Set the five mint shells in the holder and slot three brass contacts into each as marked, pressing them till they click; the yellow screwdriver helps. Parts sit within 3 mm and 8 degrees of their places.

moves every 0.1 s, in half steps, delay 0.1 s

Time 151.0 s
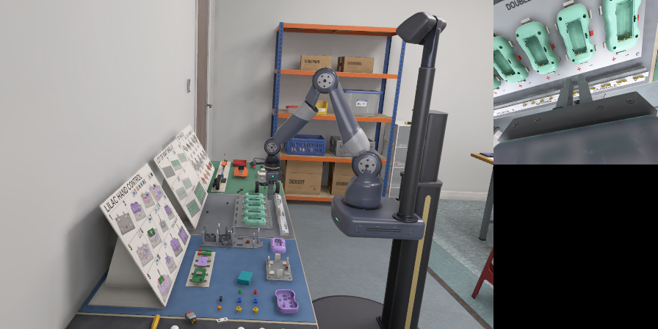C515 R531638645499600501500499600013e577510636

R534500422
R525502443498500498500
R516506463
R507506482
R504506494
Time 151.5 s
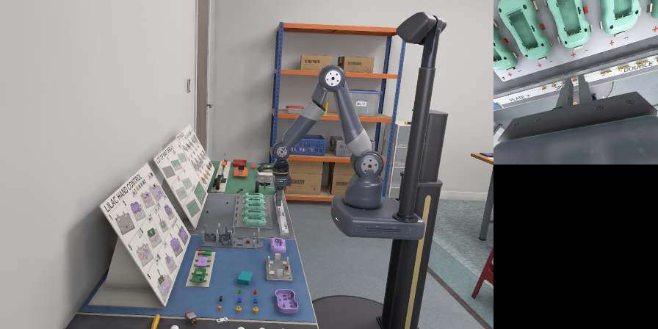C515 R537639631500600500500500600013e579508629

hold
hold
hold
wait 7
R500506502
R500512500
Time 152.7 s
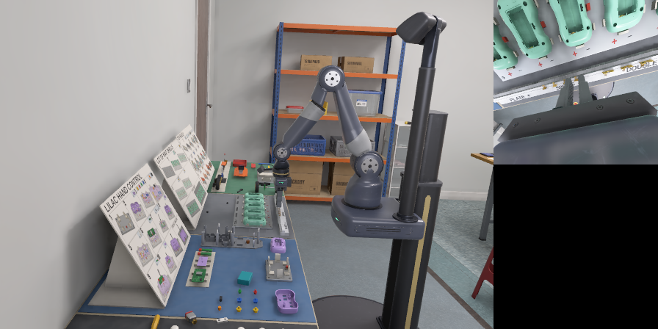C515 R536640632500600500500500600013e578509629

R500512500
R502510500
hold
hold
hold
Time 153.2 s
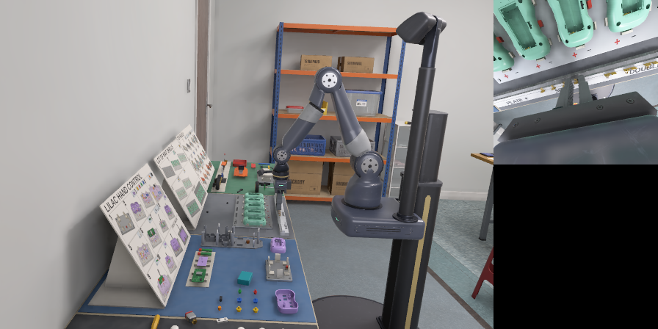C515 R536642632500600500500500600013e576510629

R500500502500500500497
hold
hold
R500498500500500500497
hold
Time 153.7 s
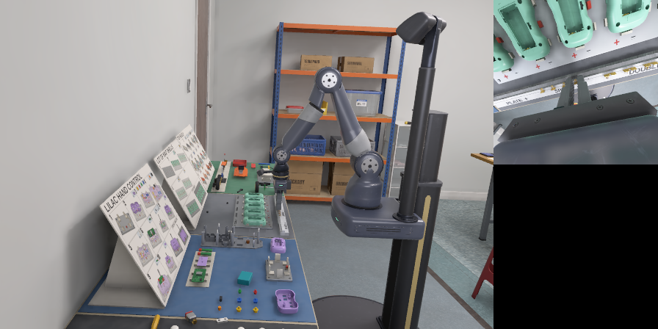C515 R536642632500600500500500600009e576510629

hold
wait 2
R500494500
R500486500
R500478500
R498474504
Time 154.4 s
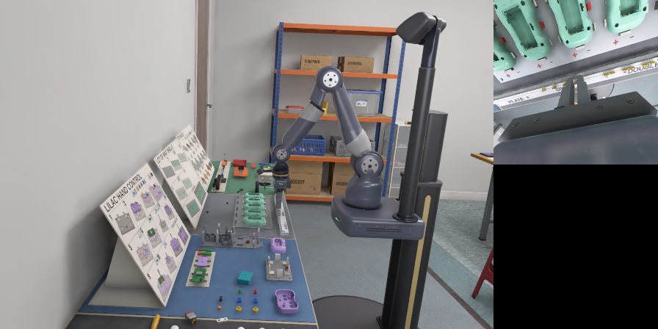C515 R536640632500600500500500600008e578509629

R485478523
R470484545500500502500
R453492566
R444496579500500502500
R440500583500500502500
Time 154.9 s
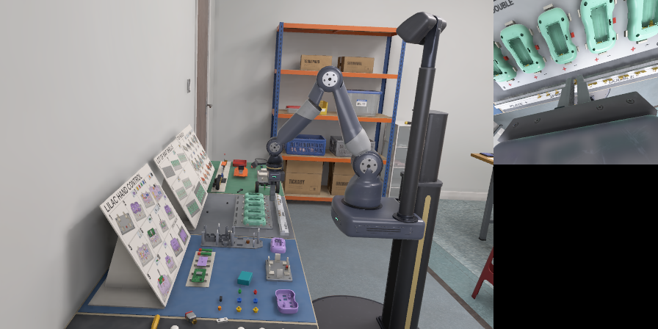C515 R525636647499600499500501600008e576510635

R447502573
R461504556502500502500
R474506537502500504500
R487506517
R496504506
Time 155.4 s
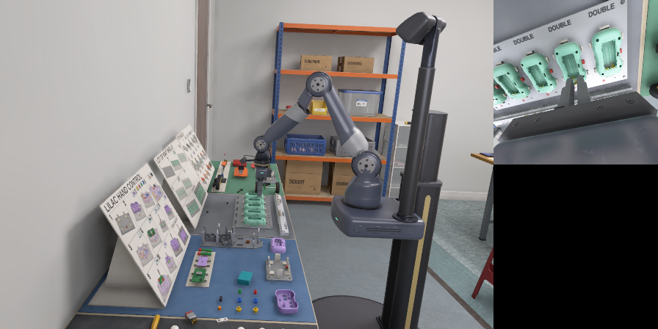C515 R516637658497600500500500600008e570515642

R500502502
hold
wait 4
R502504500
R502510500
R502510500
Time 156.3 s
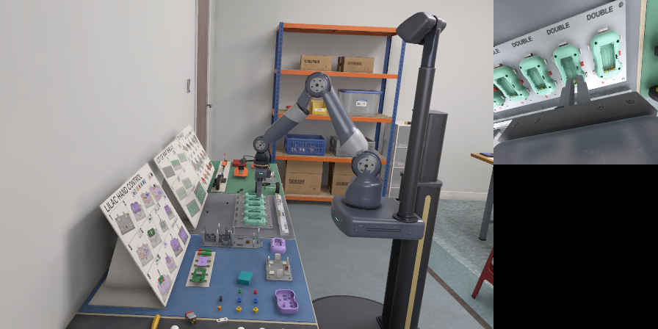C515 R516639658497600500500500600008e569516642

R502508500
R504506500
R502506500
R502506500
R500506500
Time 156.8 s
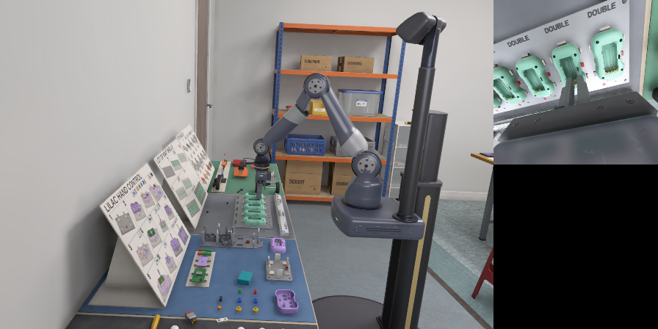C515 R517641658497600500500500600008e568516643

hold
hold
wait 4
R502500500500500500505
hold
hold
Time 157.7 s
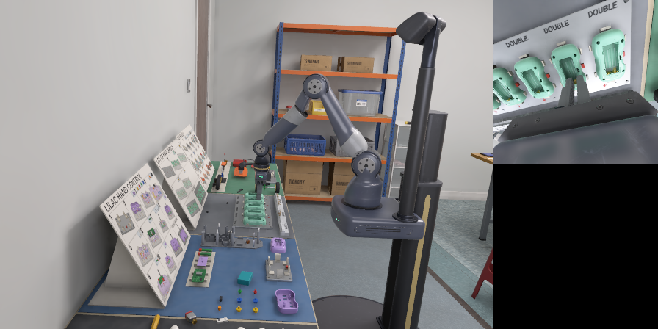C515 R517641658497600500500500600013e568517643

hold
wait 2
R508486490
R515476475
R530480451500500498500
R545490430
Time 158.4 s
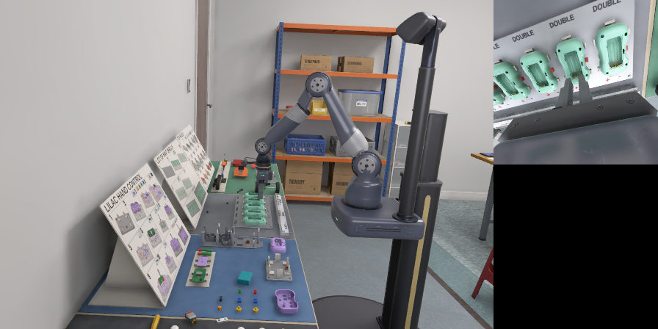C515 R521638650498600500500500600013e571514639

R552496415500500498500
R552498413500500498500
R550500417
R547500428498500498500
R534502448
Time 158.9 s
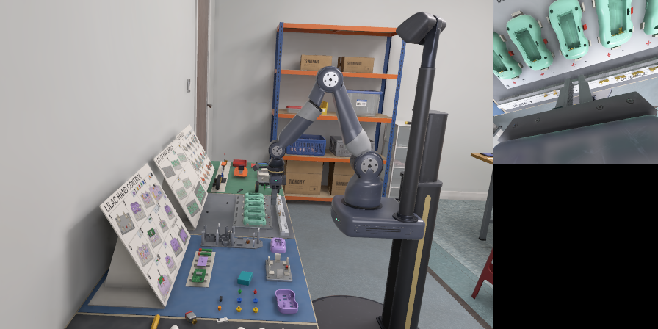C515 R534638630499600500500500600013e579508628

R520504467498500498500
R511506483
R506504494
R502502500
hold
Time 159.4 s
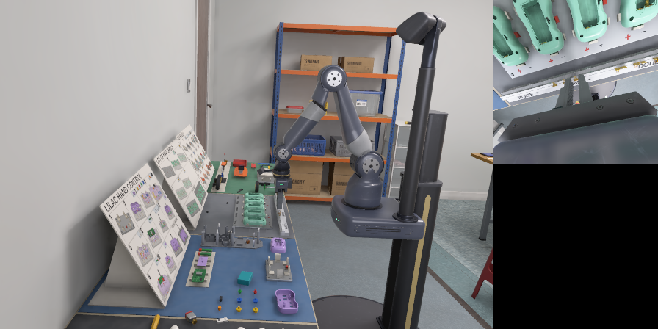C515 R537639626500600500500500600013e579508626

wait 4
R500500500
hold
hold
hold
R500506500
R500512500
R500514500
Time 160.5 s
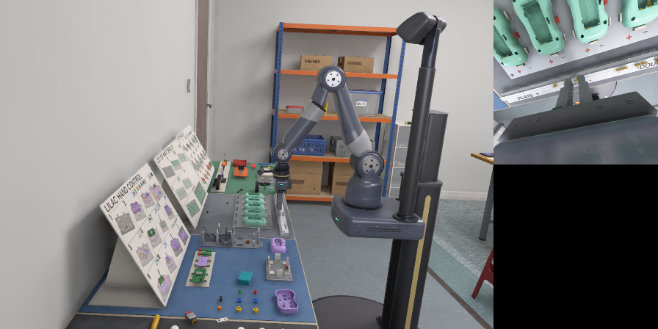C515 R536641625500600500500500600013e577509626

R502510500
R502506500
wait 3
R500498502
hold
hold
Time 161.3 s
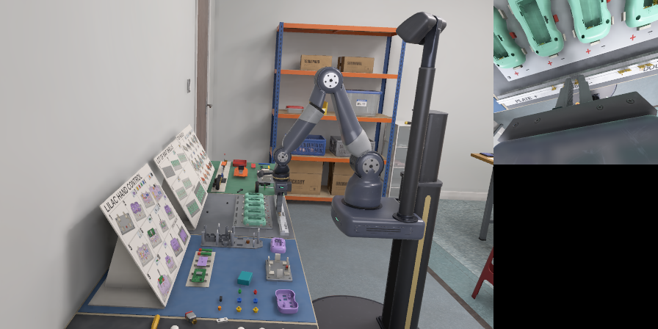C515 R536642625500600500500500600013e576510626

hold
R500500500500500500497
hold
R500500502500500500497
hold
hold
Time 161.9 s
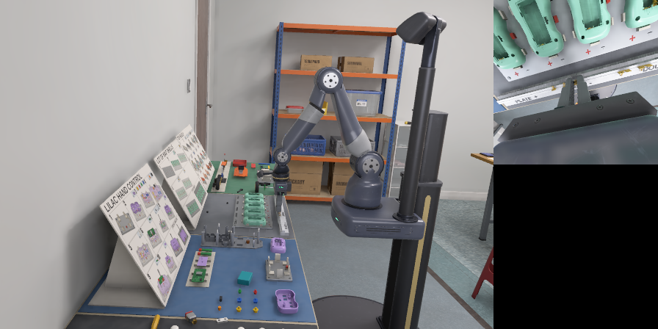C515 R536642626500600500500500600009e576510626

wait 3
R500492500
R500484500
R502478500
R498474502
R485478513
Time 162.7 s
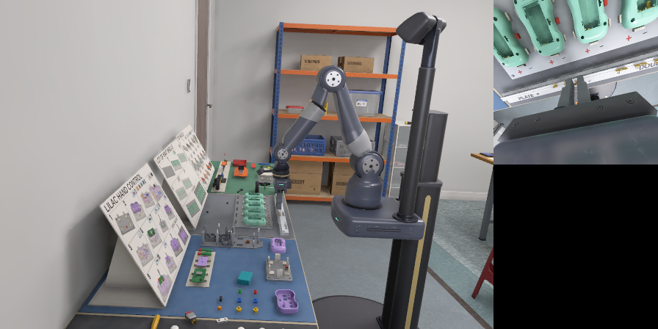C515 R536638626500600500500500600009e579508626

R465484526
R448492539500500502500
R434496547500500504500
R438500545
R450502538500500502500
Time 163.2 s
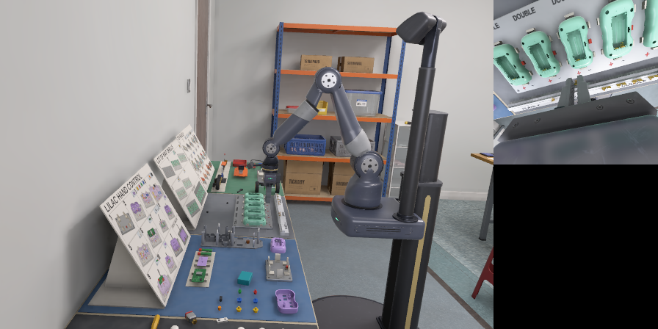C515 R521636636498600499500501600009e574511631

R463504528
R479506517502500502500
R490504506
R498504502
hold
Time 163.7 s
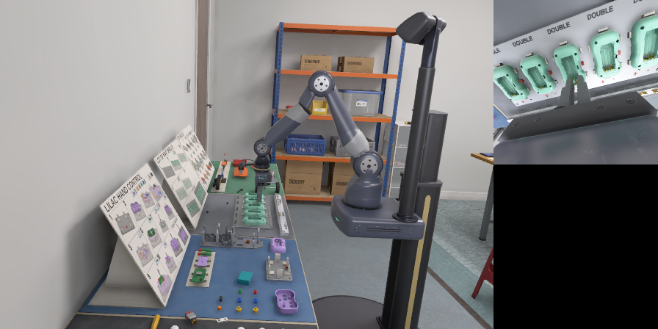C515 R516637639498600500500500600009e570514633

hold
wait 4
R500504500
R500510500
R502510502
R502508502
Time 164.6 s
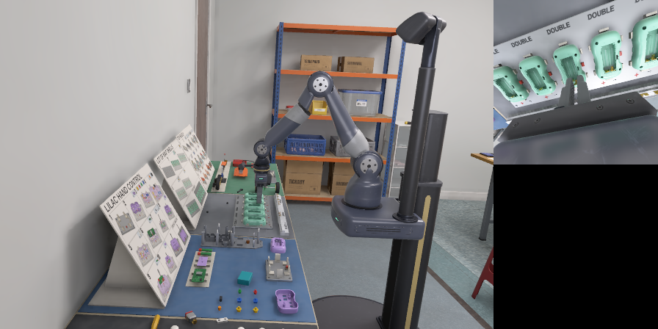C515 R516639639497600500500500600009e569515633

R502508500
R502506500
R502506500
R502506500
hold
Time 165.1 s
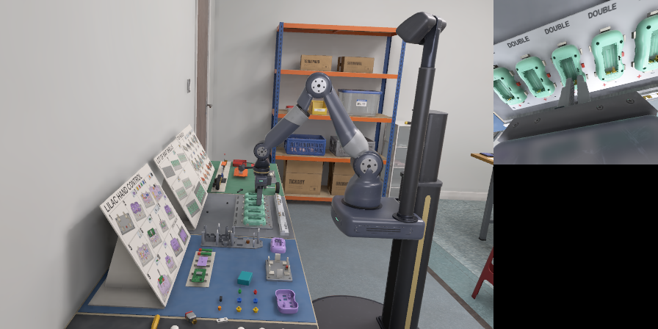C515 R516641639497600500500500600009e568516633

hold
hold
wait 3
R500500500500500500505
hold
hold
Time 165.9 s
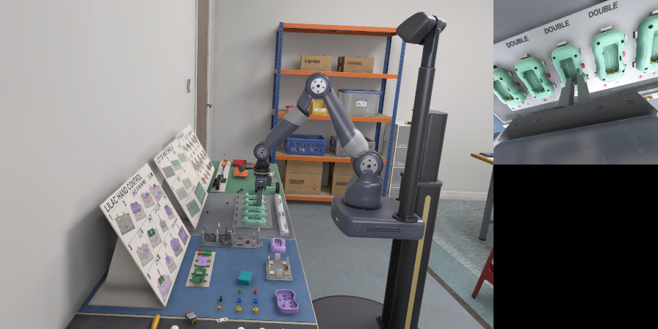C515 R516641639497600500500500600014e567516633

R502498502
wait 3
R510486492
R523476479
R544480456
R561492439500500498500
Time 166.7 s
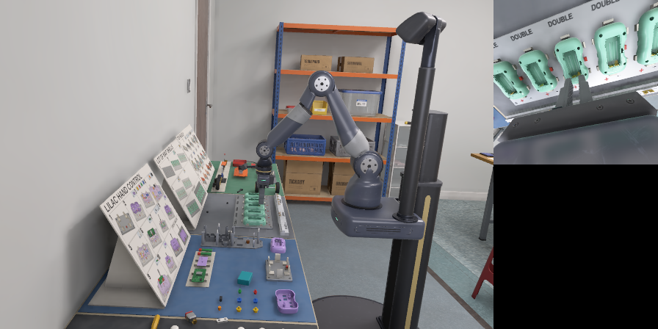C515 R521638634497600500500500600014e572512630

R569496435500500496500
R565498437
R548502454498500498500
R533506470
R517508485
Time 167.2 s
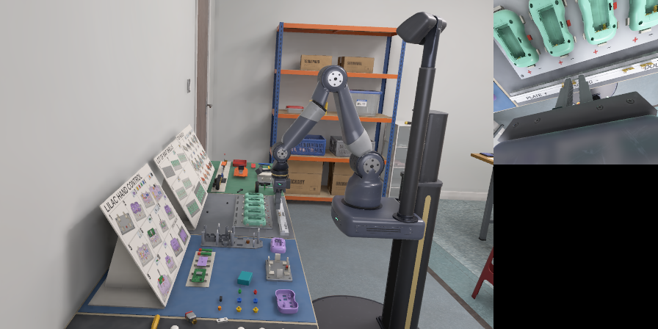C515 R535639620499600500500500600014e579508624

R508506494500500498500
hold
hold
hold
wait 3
R500506502
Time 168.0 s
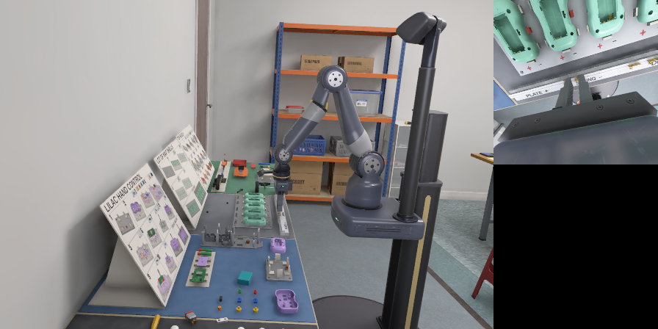C515 R536640619500600500500500600014e578508623

R502512502
R502512502
R500510500
R500506500
hold
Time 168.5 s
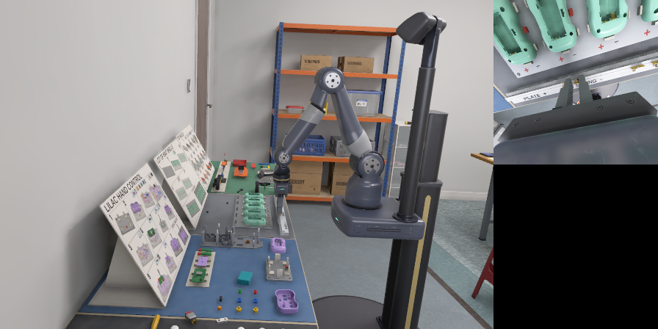C515 R536642620500600500500500600014e576510623

hold
hold
R502498502500500500497
hold
R500500500500500500497
R500500500
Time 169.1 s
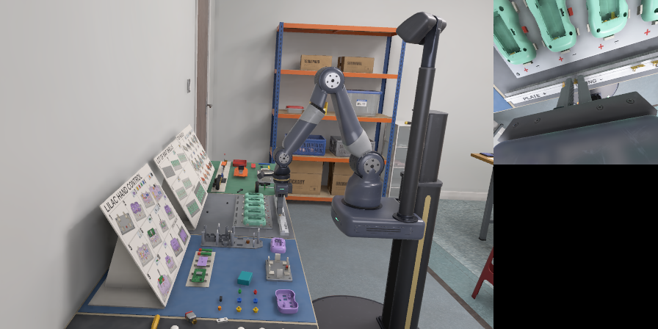C515 R536642620500600500500500600009e576510623

hold
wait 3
R500492500
R500486500
R500478500
R496474502
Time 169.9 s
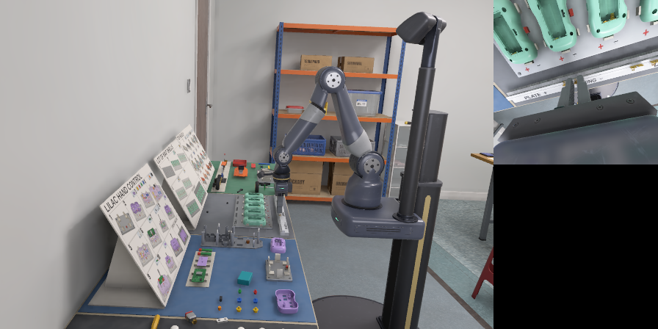C515 R536640619500600500500500600009e578509623

R474478503500500502500
R448484505
R428492507500500502500
R420498508500500504500
R436504505
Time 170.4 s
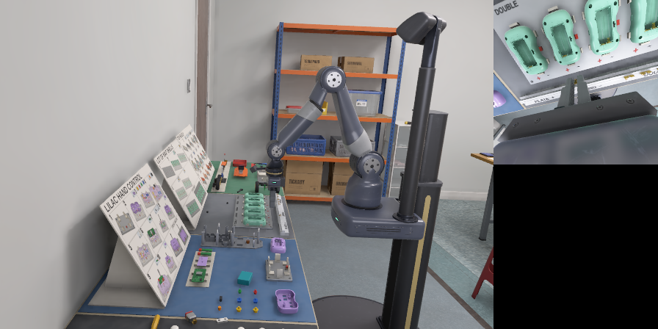C515 R522636620498600500500500600009e574511624

R460508504
R480508503500500502500
R494504502
R500502500
hold
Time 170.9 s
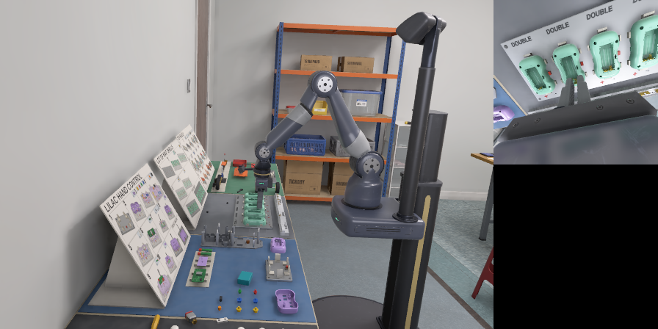C515 R516638621497600500500500600009e570514624

hold
R502498502
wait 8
R502504500
R502508500
R502508500
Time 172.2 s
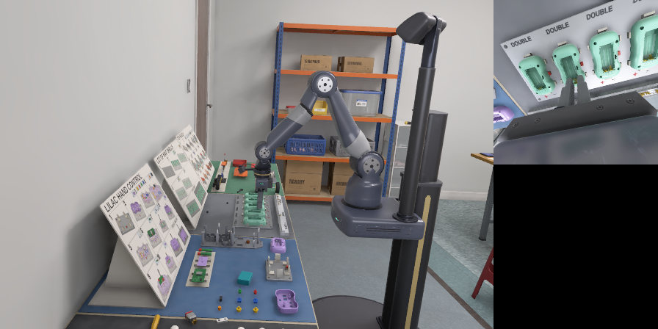C515 R516638621497600500500500600009e569514624

R504508502
R504508502
R502506500
R500506500
R500506500
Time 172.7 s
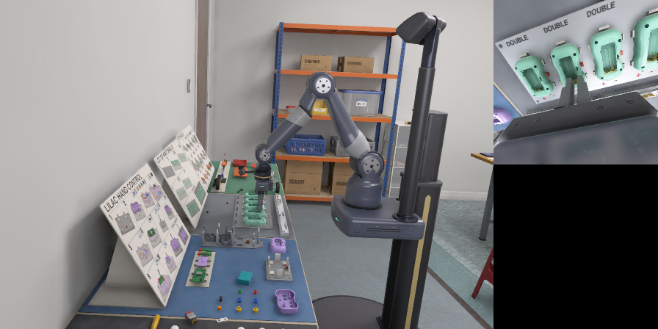C515 R516641621497600500500500600009e568515623

hold
hold
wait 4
R502498502500500500504
hold
hold
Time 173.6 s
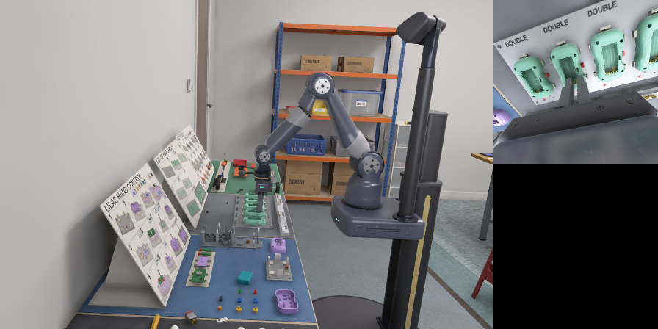C515 R516641621497600500500500600013e568515623

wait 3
R510488498
R522478493
R545480484
R567490477500500498500
R573496474500500496500
